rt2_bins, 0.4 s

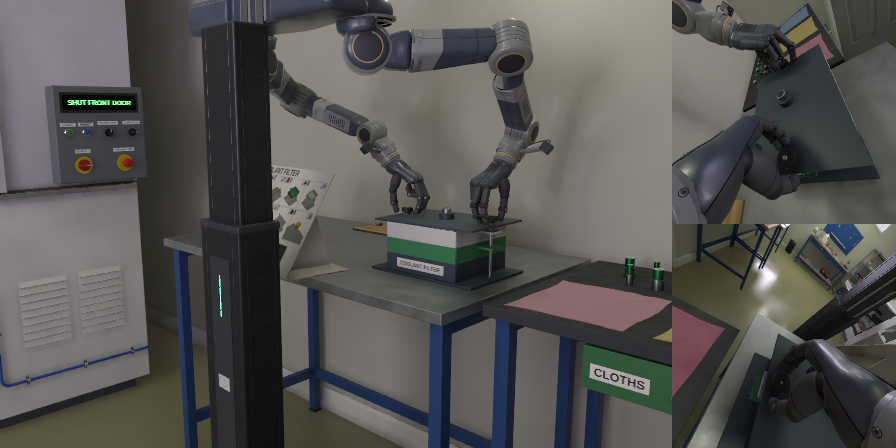R 404 -323 1022, 0 0 -100, -99 16 0, 45, tips 15 17 124, 24 76 126, 6 77 126, -10 41 66, -22 39 59. L 399 -52 1016, -1 0 -100, -36 93 0, 46, tips 15 -16 124, 24 -78 125, 6 -77 125, -10 -40 66, -22 -39 59. Base. Camera -881 -1180 1270, 66 73 -17, 74 -67 -1

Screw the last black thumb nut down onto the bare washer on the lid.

0 128 128 128 128 128 128 182 128 133 128 128 121 128 128 122 128 128 128 128 128 128 128 128 128 128 128 128 128 133 128 128 128 128 128 128 128 128 128 128 128 128 128 128 128 128 128 128
